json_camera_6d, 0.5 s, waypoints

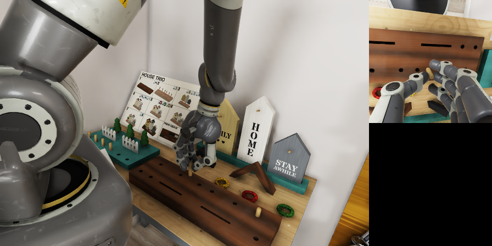R 23 122 712, -22 87 43, -77 -43 47, 6, tips 0 -15 175, 30 6 176, 0 15 179, -30 6 176. Base. Camera 492, 8 -92 -38
{"arm": {"position": [0.023, 0.122, 0.712], "rotation": [-0.600, 0.228, -0.767, -0.768, -0.432, 0.473], "gripper": 0.006, "thumb": [0.000, -0.015, 0.175], "index": [0.030, 0.006, 0.176], "middle": [0.000, 0.015, 0.179], "ring": [-0.030, 0.006, 0.176]}, "base": [0.000, 0.000, 0.000]}

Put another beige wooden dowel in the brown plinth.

{"arm": {"position": [0.124, 0.160, 0.658], "rotation": [-0.607, 0.246, -0.756, -0.761, -0.453, 0.464], "gripper": 0.000, "thumb": [0.000, -0.008, 0.172], "index": [0.030, 0.007, 0.176], "middle": [0.000, 0.006, 0.176], "ring": [-0.030, 0.007, 0.176]}, "base": [0.000, 0.000, 0.000]}
